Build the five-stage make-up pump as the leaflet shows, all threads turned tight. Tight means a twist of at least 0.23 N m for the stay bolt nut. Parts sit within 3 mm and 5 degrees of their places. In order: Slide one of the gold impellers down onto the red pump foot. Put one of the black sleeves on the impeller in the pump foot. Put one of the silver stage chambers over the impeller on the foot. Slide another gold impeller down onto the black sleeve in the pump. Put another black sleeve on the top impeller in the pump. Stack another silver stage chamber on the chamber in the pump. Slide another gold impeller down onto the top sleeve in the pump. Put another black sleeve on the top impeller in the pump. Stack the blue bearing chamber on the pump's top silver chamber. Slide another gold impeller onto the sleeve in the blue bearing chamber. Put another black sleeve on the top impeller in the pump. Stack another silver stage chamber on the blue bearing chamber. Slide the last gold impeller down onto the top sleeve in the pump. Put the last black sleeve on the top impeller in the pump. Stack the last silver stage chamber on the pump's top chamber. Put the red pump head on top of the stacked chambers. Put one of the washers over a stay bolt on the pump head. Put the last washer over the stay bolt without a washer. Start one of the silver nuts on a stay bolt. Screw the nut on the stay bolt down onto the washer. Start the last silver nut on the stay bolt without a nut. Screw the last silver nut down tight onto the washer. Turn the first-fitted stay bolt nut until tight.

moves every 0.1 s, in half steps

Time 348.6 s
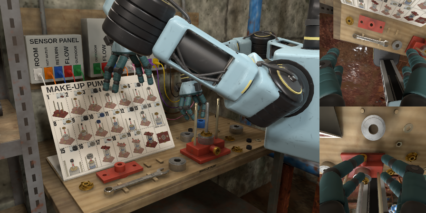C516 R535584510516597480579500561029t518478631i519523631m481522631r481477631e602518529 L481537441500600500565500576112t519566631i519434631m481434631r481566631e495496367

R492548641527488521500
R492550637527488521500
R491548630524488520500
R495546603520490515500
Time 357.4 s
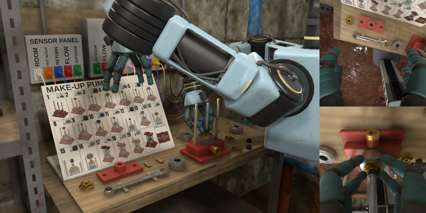C516 R539587488522593470581500558029t518478631i519523631m481522634r481478635e599521528 L481538441500600500565500576112t519566631i519434631m481434631r481566631e495496367

Rr500492499
Rm500500498r500500498
Rm500497498r500504497
Rm500496498
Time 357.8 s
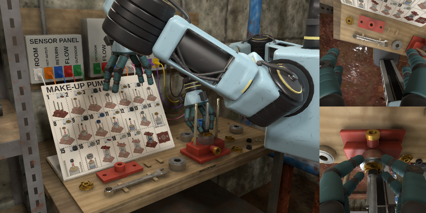C516 R540587488522593470581500558029t518478631i519523631m481524632r481476633e599521528 L481538441500600500565500576112t519566631i519434631m481434631r481566631e495496367

hold
hold
R497490508t500498500i500502500m500502499r500498499
R491480515
R486468523m500502500
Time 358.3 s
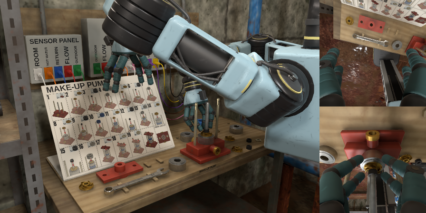C516 R539586489522593470581500558031t518476631i519524631m481524631r481476631e599520528 L481538441500600500565500576112t519566631i519434631m481434631r481566631e495496367

R483466525
R487472521
hold
hold
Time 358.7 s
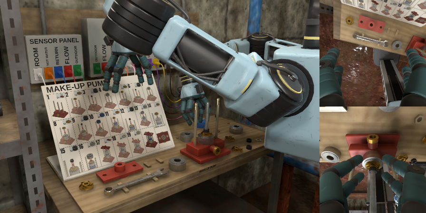C516 R536582492522593470581500558032t518476631i519524631m481525631r481476631e598519527 L481538441500600500565500576112t519566631i519434631m481434631r481566631e495496367

hold
hold
Rt500498501i500502501m500502501r500498501
Rt500488503i500512503m500512503r500488503
Rt500473503i500527503m500526503r500473503
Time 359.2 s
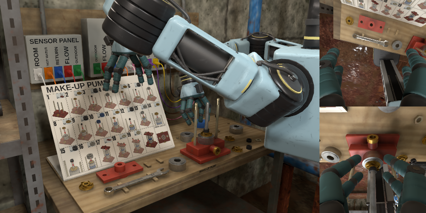C516 R536582492522593470581500558044t518469633i519530633m481530633r481470633e598519527 L481538441500600500565500576112t519566631i519434631m481434631r481566631e495496367

Rt500466500i500536500m500536500r500464500
Rt500470497i500532497m500532497r500468497
hold
Rr500490498
